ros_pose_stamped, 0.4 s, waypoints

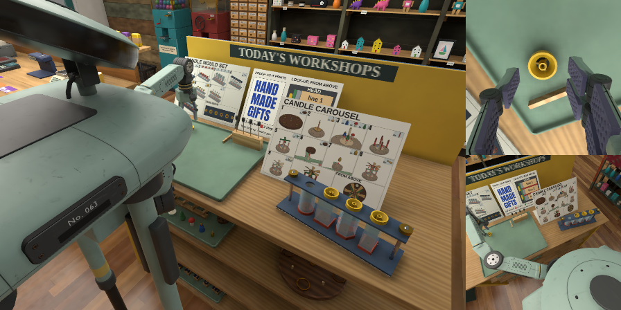R 806 314 72, -1 -1 -100, -87 49 1, 54. Base. Camera -120 -442 652, 72 40 -56, 48 -88 -2
pose: {position: {x: 0.8065, y: 0.3145, z: 0.0719}, orientation: {x: 0.505, y: -0.863, z: 0.000, w: 0.006}}
gripper: {position: 0.0537}
base: {forward: 0.0000, left: 0.0000, turn_left: 0.000}

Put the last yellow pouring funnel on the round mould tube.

pose: {position: {x: 0.8084, y: 0.3156, z: 0.0649}, orientation: {x: 0.505, y: -0.863, z: -0.002, w: 0.002}}
